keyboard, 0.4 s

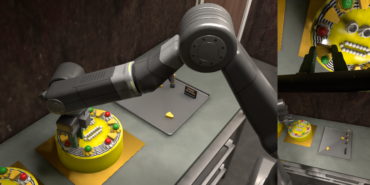R -162 690 597, 0 100 0, 29 0 96, 28. Base. Camera 813, 2 64 77, 100 -3 0

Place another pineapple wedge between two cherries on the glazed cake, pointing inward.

> d1 f8 x1
